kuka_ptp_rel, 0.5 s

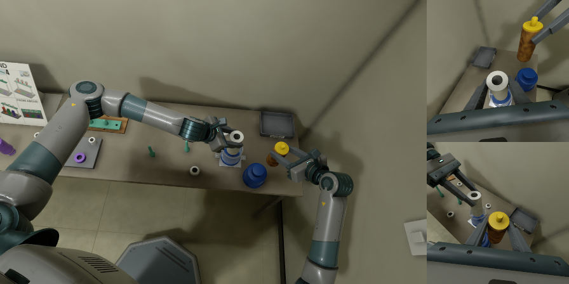R joints 43 33 -25 92 -105 75 -32, 737 -190 243, 39 66 -64, 86 -51 0, 54. L joints 75 28 -91 103 -140 51 52, 713 -18 195, 57 -44 -70, -62 -79 0, 55. Torso joints 843. Base. Camera 256 -139 1076, 40 19 -90, 54 -84 6

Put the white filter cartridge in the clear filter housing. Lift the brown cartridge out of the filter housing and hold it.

R: PTP_REL {A1 0.02, A2 -0.01, A3 -0.02, A4 0.14, A5 -0.05, A6 0.03, A7 0.16}
R: GRIP(44.3)
L: PTP_REL {A1 -4.72, A2 -0.86, A3 -0.65, A4 -3.46, A5 -4.77, A6 -3.19, A7 0.23}
L: GRIP(44.9)
